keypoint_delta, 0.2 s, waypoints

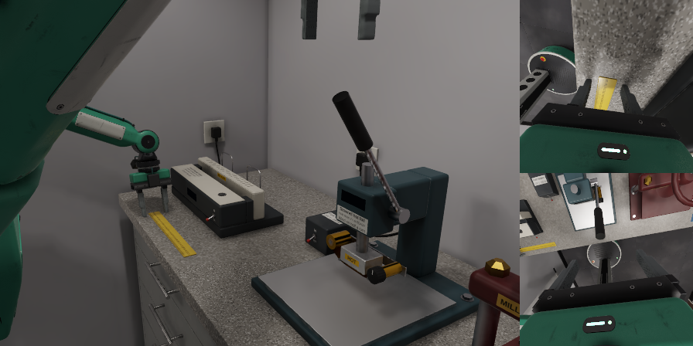R 103 -8 612, 0 100 0, 49 0 -87, 110. L -316 501 1196, 12 97 -19, 86 0 50, 56. Camera 493, 0 30 95, 100 0 0

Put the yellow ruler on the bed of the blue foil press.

R500500500500500501500500501 L500500501464501479534501519
